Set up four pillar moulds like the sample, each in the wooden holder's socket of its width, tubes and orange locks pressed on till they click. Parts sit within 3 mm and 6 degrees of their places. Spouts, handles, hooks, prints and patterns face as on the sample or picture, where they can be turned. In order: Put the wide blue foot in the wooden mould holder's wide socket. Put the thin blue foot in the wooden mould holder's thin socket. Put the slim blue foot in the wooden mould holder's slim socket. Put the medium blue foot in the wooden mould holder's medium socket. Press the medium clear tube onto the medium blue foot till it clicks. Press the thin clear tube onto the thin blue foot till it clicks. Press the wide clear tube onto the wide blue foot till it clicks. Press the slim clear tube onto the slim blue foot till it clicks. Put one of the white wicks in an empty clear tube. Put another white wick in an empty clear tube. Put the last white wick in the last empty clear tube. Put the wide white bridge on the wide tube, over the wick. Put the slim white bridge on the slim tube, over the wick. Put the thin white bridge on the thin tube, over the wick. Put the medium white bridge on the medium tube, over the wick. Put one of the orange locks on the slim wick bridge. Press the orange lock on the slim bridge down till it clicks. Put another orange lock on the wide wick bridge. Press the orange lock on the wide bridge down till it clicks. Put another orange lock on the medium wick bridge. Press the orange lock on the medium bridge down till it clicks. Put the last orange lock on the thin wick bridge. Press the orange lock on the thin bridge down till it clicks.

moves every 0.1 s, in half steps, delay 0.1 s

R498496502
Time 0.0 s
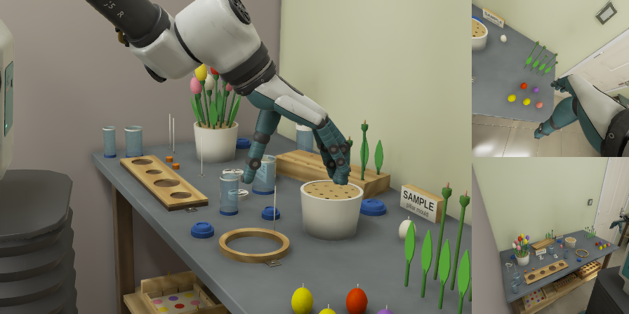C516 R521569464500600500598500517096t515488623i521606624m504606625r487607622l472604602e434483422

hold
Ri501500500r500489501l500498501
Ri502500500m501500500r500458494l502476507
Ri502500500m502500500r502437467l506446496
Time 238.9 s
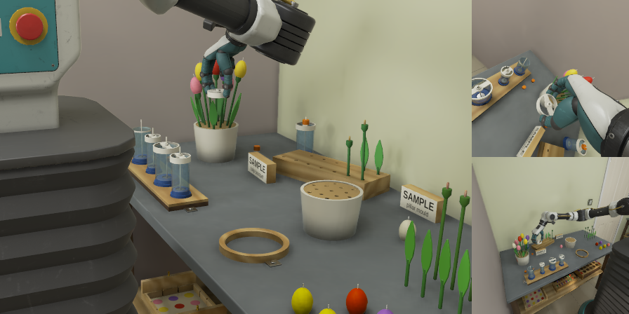C516 R489574650501600500439500579046t515515624i524576626m506577625r490543556l478542551e520532553

R457422509500526500500
R449444512500528500500
R443466513500532500500
R439490515500536500500
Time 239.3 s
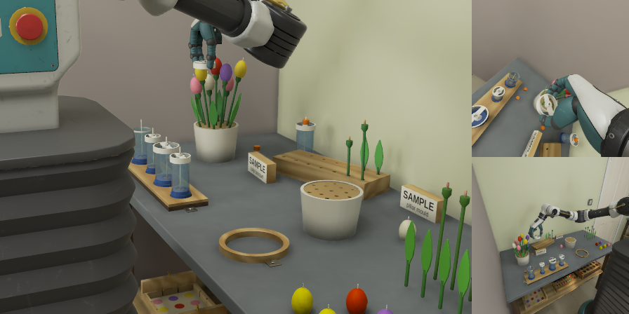C516 R480559652500600500456500590046t515515624i524576626m506577625r490543556l478542551e516533557

R437512515500536500500
R437532515500536500500
R437548513500536498500
R439556513500536498500
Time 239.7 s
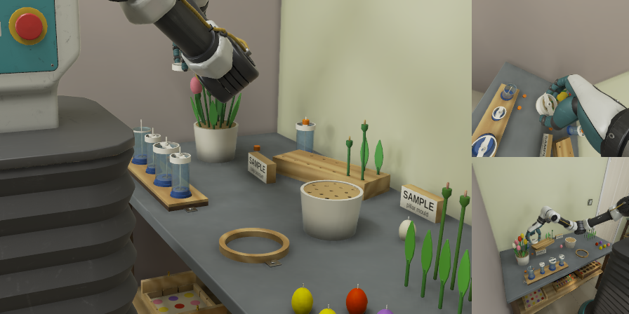C516 R467563656499600500481500598046t515515624i524576626m506577625r490543556l478542551e496550563

R437560513500536498500
R439564513500536498500
R439564513500536498500
R441566511500536498500
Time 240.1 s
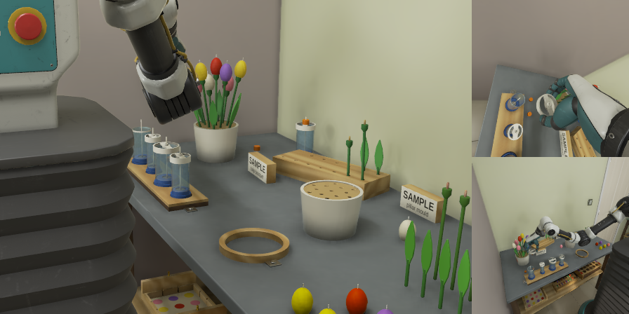C516 R454577659500600500508500600046t515515624i524576626m506577625r490543556l478542551e471562564

R443566511500534498500
R453560510500528498500
R469548506502518500500
R486532501502508500500
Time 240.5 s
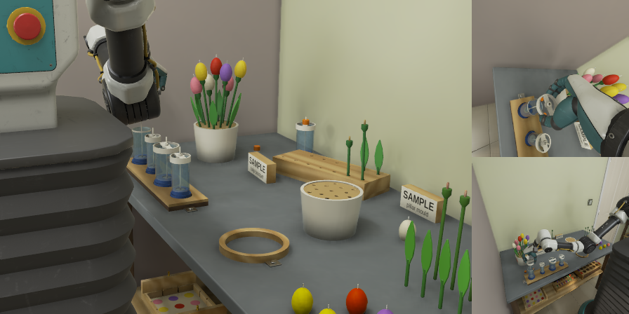C516 R443591662500600499530501595046t515515624i524576626m506577625r490543556l478542551e452564563

R498512498
hold
hold
R498496498
hold
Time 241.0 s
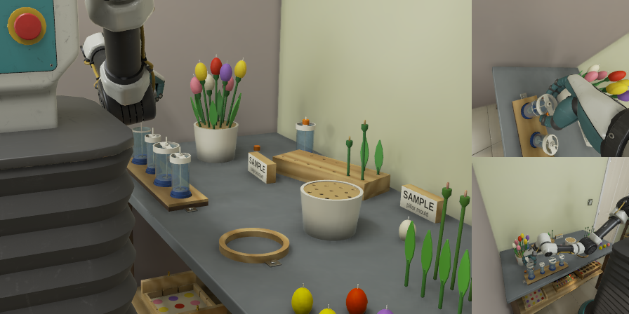C516 R442594662500600500532500595046t515515624i524576626m506577625r490543556l478542551e450565562

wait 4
R500496498
hold
hold
R500496496
hold
hold
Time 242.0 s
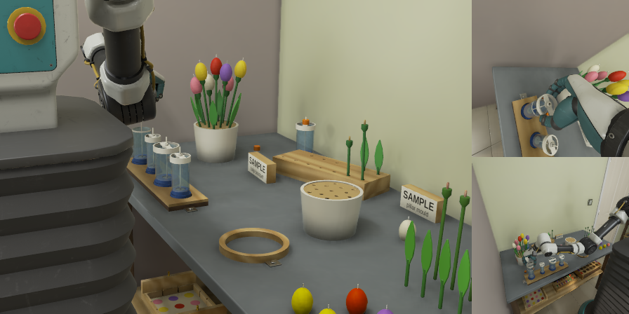C516 R443594662500600500532500595046t515515624i524576626m506577625r490543556l478542551e450565562

R498506498
R496516500
R496520500
R498516498
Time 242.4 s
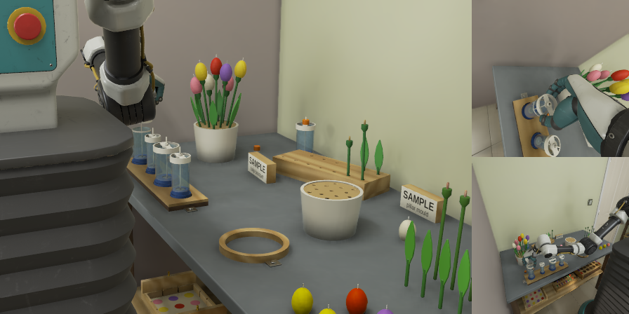C516 R442597663500600500532500595046t515515624i524576626m506577625r490543556l478542551e450565562

R500514496
R500514496
hold
hold
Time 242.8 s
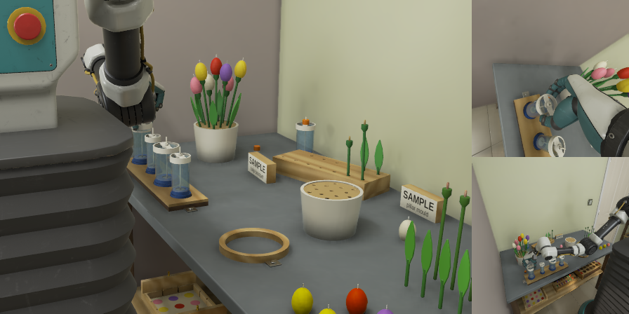C516 R442601663500600500532500595046t515515624i524576626m506577625r490543556l478542551e450566561

hold
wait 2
R498502498
R498508500
R498510500
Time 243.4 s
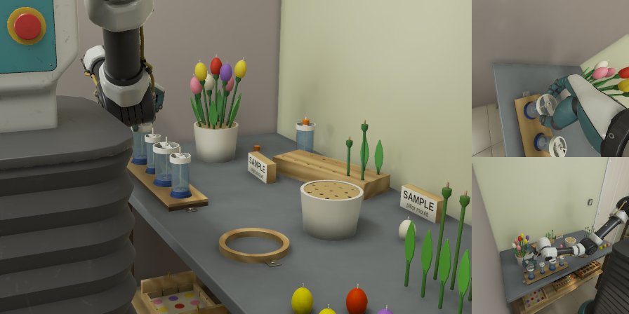C516 R442602663500600500532500595046t515515624i524576626m506577625r490543556l478542551e450566561

R500508498
hold
hold
hold
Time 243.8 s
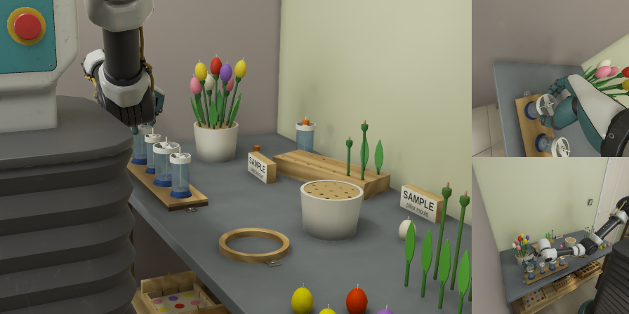C516 R442603663500600500532500595046t515515624i524576626m506577625r490543556l478542551e450566561

hold
Rt500506499i500497499m500497499
R498498498t500501500i500500501m500500501
Rt500498500i500502500m500502500
Rt500496500i500504500m500504500
Rt500493500i500509499m500508499r500499502l500499501
Ri500507500m500507500r500497503l501498505
Rt500498500i500504500m500504500r500498506l500499504
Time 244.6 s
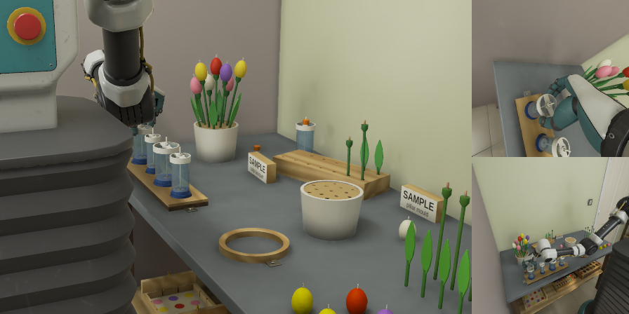C516 R442604663500600500532500595056t515511624i524581626m506581625r490543556l478541551e449566561

Rr500499504l501498504
Rl501499504
Rr500500502l501499504
R500492498
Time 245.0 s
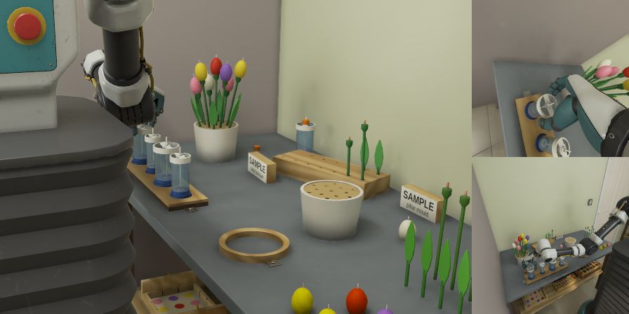C516 R442604663500600500532500595062t515508624i524585626m506585625r490540562l479539556e449566561

R500484498r500500502
R500470498r500500502
R498456498r500500502l500500501
R498450498r500500502
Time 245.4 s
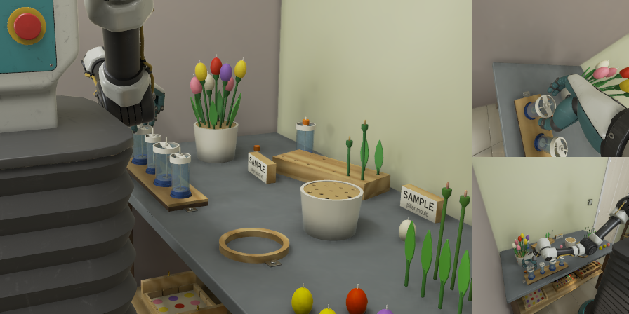C516 R442601663500600500532500595062t515508624i524585626m506585625r490540564l479539559e450566562

R498454496
R498466498
R500482498
R500492498
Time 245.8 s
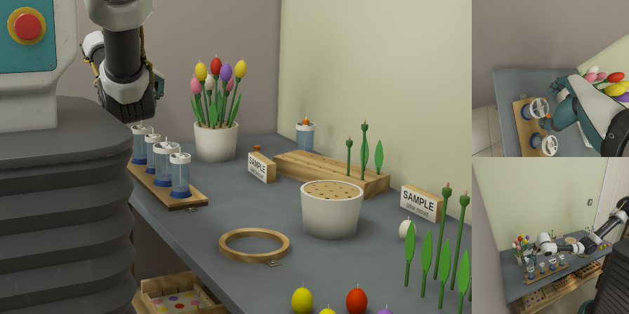C516 R442593663500600500532500595062t515508624i524585626m506585625r490540566l479539560e450564563

hold
hold
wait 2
R496498496
hold
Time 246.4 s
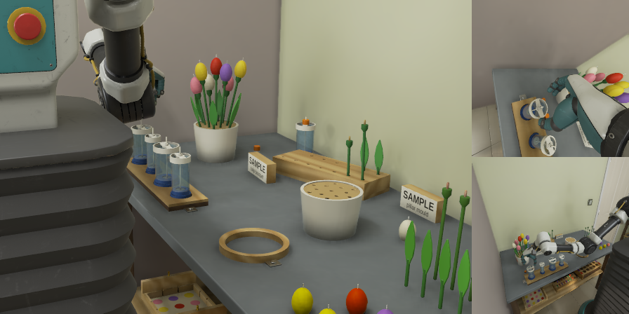C516 R442592663500600500532500595062t515508624i524585626m506585625r490540566l479539560e450564563

hold
hold
R519494492500492500500t500512500i500489500m500488500
R540492483500484500500
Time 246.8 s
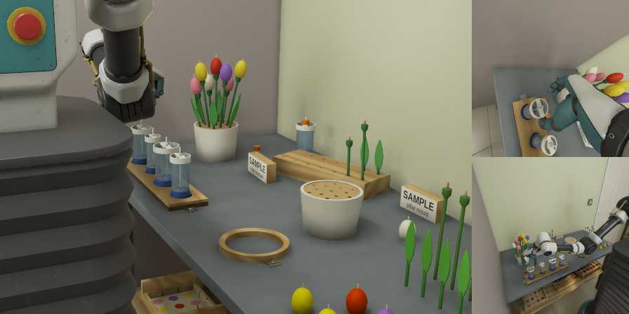C516 R442592663500600500531500595061t515509624i524585626m506585625r490540566l479539560e449564563

R558494475500474498500t500511500i500488500m500488500
R565496469500468500500t500503500
R565504467500464500500t500502500i500495500m500496500
R559514469500464500500t500503500
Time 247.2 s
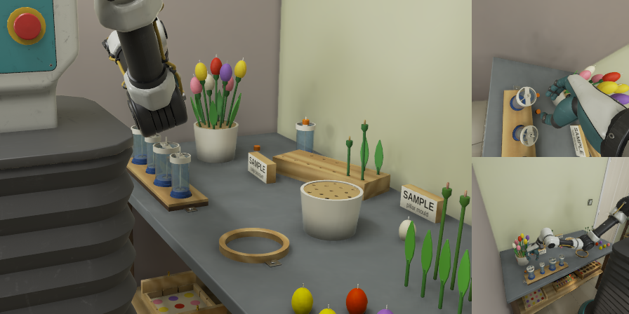C516 R453592659501600500515500599036t515520625i524572626m506571625r490540566l479539560e464567559

R555530470500466500500t500501500
R552542476500466500500t500506499i500497499m500497499r500500499l500501499
R550546482500466500500t500502500i500500499m500500499r499500500l500501500
R549546486498464500500i500501500m500501500
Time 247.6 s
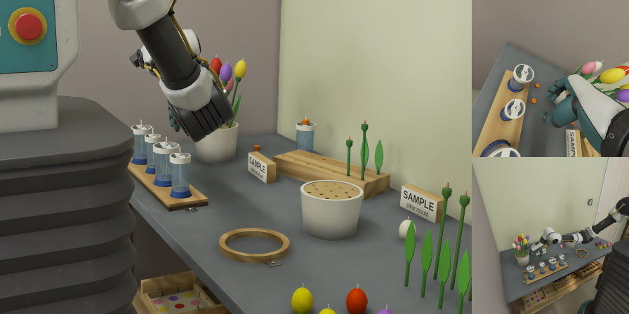C516 R467600652501600500486500599029t515524624i524568625m506568625r490540565l479539559e485566552

R545540486498464502500r500500501
R540530483500466502500
R534518481500466502500
R530512478500466502500
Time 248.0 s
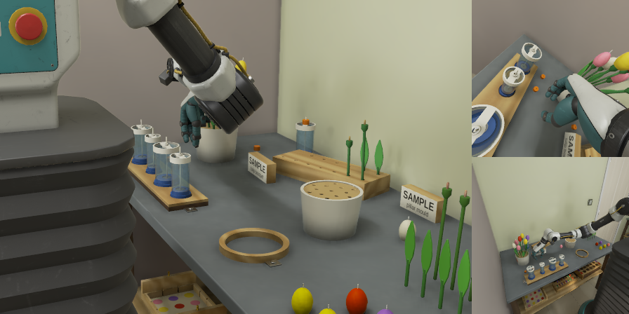C516 R476608649501600499461501592031t515524625i524570625m506570625r490540566l479540560e497561549

R526506476500466502500
R524502474500464502500
R522500474500466502500
R520496474502468502500
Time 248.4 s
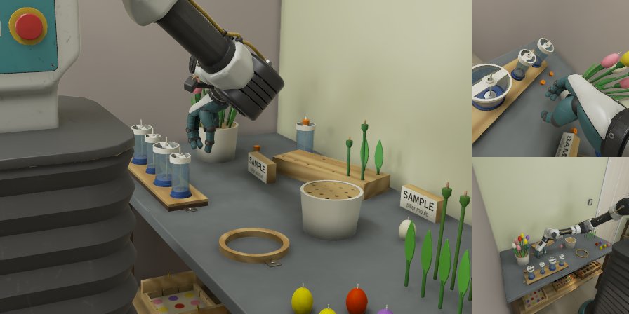C516 R482610645500600499439501579031t515524625i524570625m506570625r490540566l479540560e506555548

R514494477500472502500
R509494483500480500500
R503496490500490500500
hold
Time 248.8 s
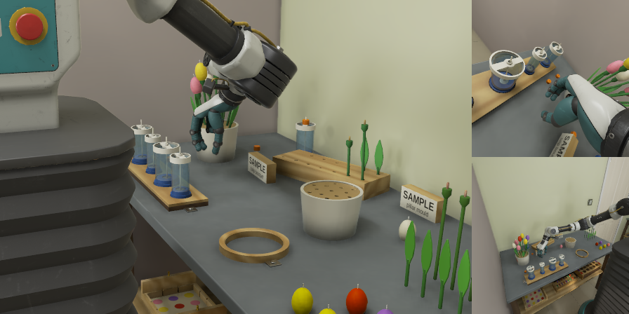C516 R485610641500600500426500567031t515524625i524570625m506570625r490540566l479540560e512549548

hold
hold
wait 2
B505499495
B514497488
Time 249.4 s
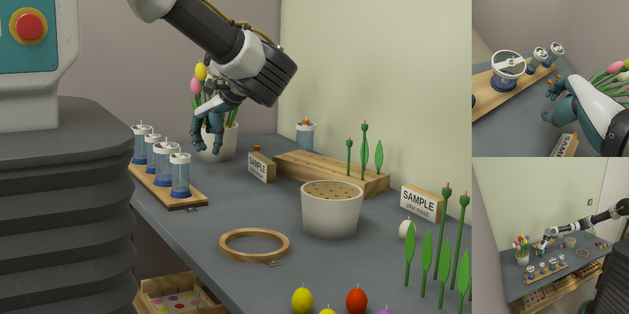C516 R485610641499600500425500566031t515524625i524570625m506570625r490540566l479540560e512549548

R498498502 B523494480
B531492472
B538491466
B542490463
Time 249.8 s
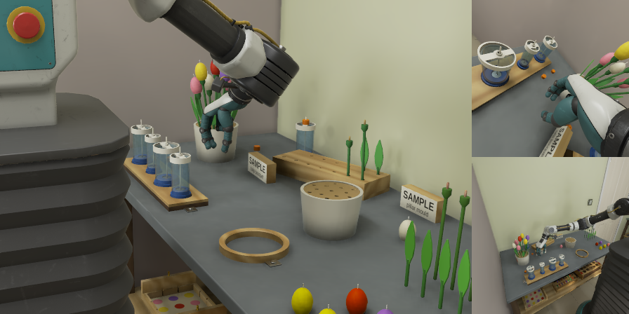C516 R492609645499600500429500571031t515524625i524570625m506570625r490540566l479540560e513549552

B543489462
B542489462
B540490464
B535491469
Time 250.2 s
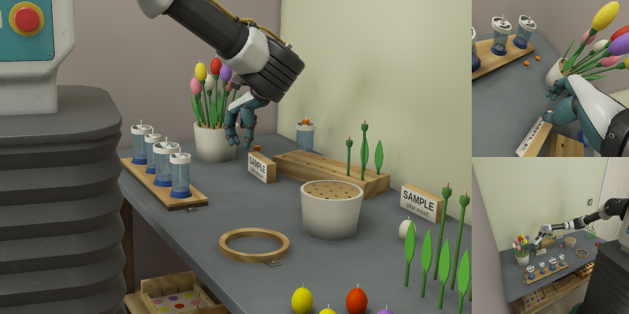C516 R506610655499600500438500578031t515524625i524570625m506570625r490540566l479540560e517549558

B529493474
B520495482
B511498490
hold
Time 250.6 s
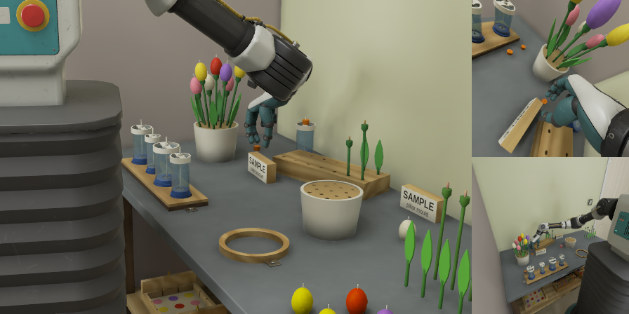C516 R517610661499600499445500583031t515524625i524570625m506570625r490540566l479540560e520549563

hold
hold
hold
hold
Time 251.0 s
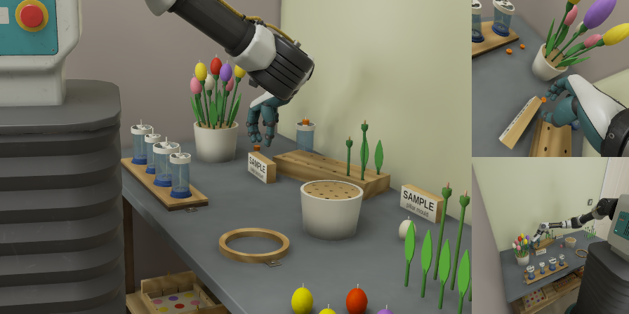C516 R517609660499600500445500583031t515524625i524570625m506570625r490540566l479540560e520549563

hold
hold
hold
hold
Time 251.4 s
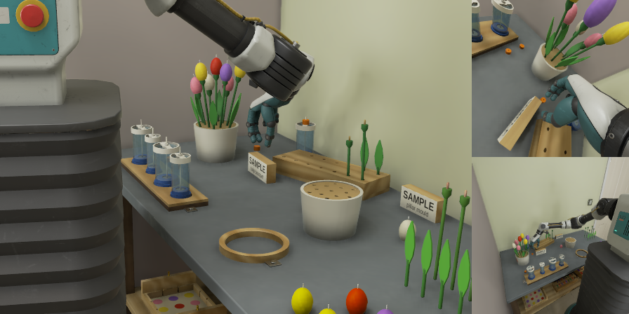C516 R518610660499600500445500583031t515524625i524570625m506570625r490540566l479540560e520549563

R498498504500492500500
R495500514500484500500
R490502523500476500500
R490504527500470498500
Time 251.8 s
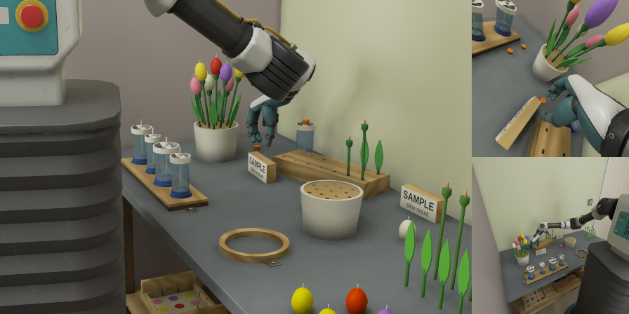C516 R517610662499600500440500580031t515524625i524570625m506570625r490540566l479540560e518550566

R490506527500468498500
R490506525500470500500
R493510517502478500500
R493514509502486498500
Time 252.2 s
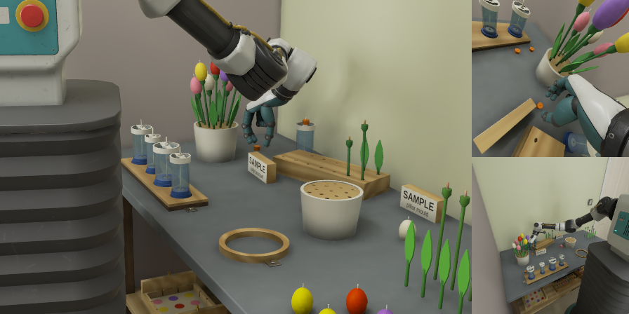C516 R516612668499600500424500565031t515524625i524570625m506570625r490540566l479540560e508552580

R496510502
R498500498500498500500
R498496496
hold
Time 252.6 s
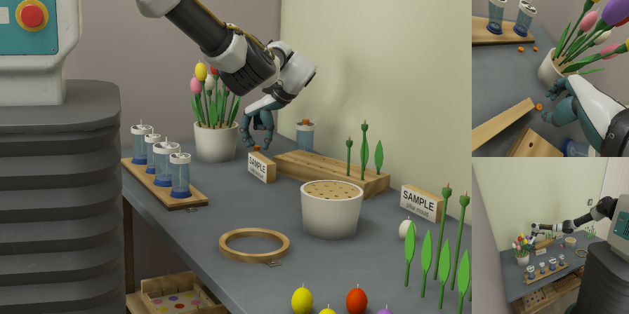C516 R515615669500600500420500560031t515524625i524570625m506570625r490540566l479540560e505552585

hold
R498512496
R500530494
R498538496
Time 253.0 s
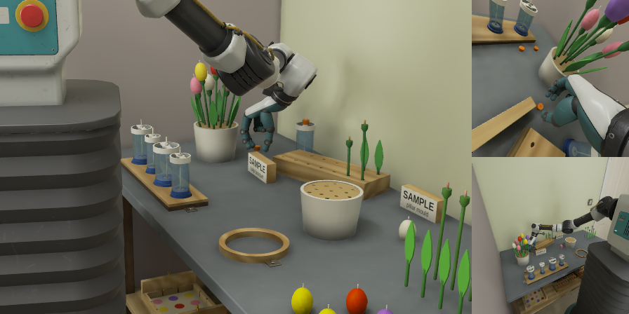C516 R515617669500600500420500560031t515524625i524570625m506570625r490540566l479540560e504552586

R498538498
R498534498
R498524496
R496510496
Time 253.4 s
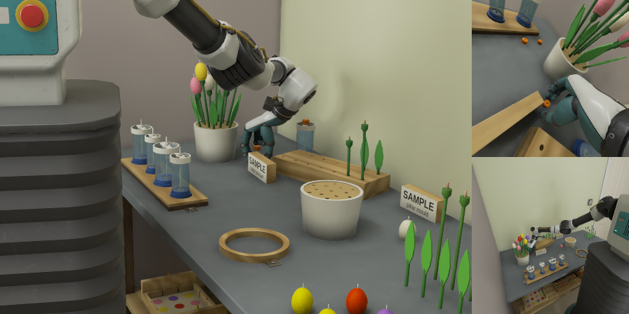C516 R516626669499600500420499560031t515524625i524570625m506570625r490540566l479540560e500551591

hold
hold
Rt500506500i500495500m500495500
hold
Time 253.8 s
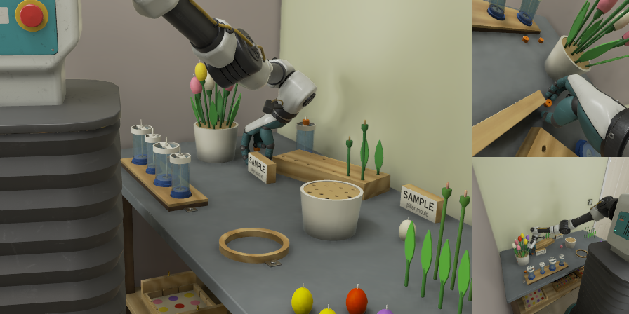C516 R516627669500600500420500560031t515524625i524570625m506570625r490540566l479540560e498550593

Rt500506500i500495500m500495500
Rt500506500i500495500m500495500
Rt500506500i500495500m500495500
Rt500507499i500494500m500495500
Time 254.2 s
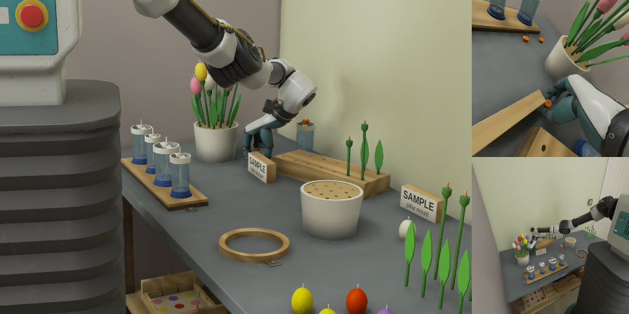C516 R516626669500600500420500560019t515529625i524563626m506563625r490540566l479540560e498550593

Rt500507499i500494500m500495500
Rt500502499i500494500m500495500
Rt500504499i499498499m500499499
Rt501509497i499497498m500498498r500500498l500500498
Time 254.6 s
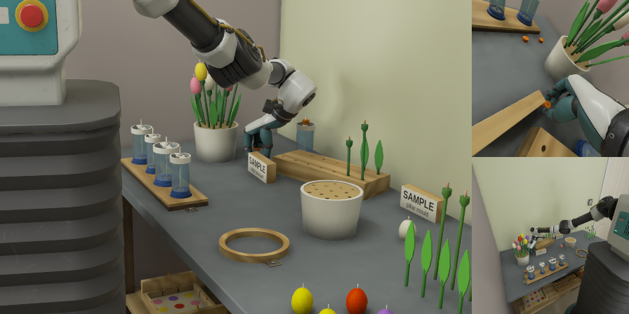C516 R516626669500600500420500560012t515531625i524558626m506558626r490540566l479540560e498550593

Rt501511497r500500497
Rm500497499l501500497
Rt501509498i499496499r500500497
Rr500500497l501501498
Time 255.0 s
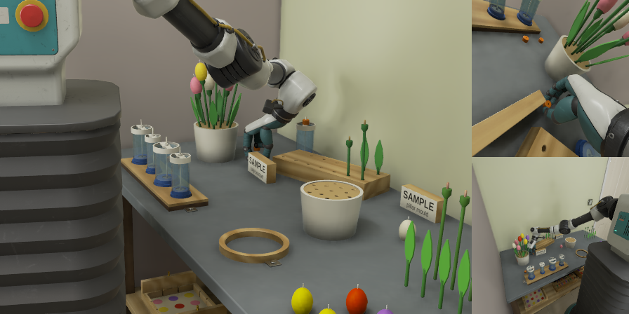C516 R516627669500600500420500560011t515533624i524559625m507559625r490540563l479540557e498550593

Rt501508498r500500497l500500498
hold
Rr500500497l500500498
hold
R496494496
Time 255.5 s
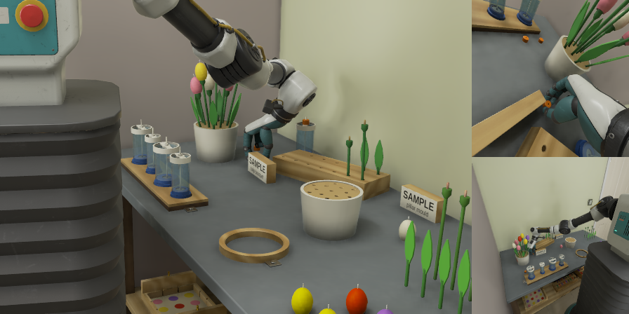C516 R516627669500600500420500560011t515533624i524559626m507559625r490540559l479540554e498550593

R498486496r499501499l500501498
R500474496500502500500
R502452498500508500500
R504438496500516500500r500502499
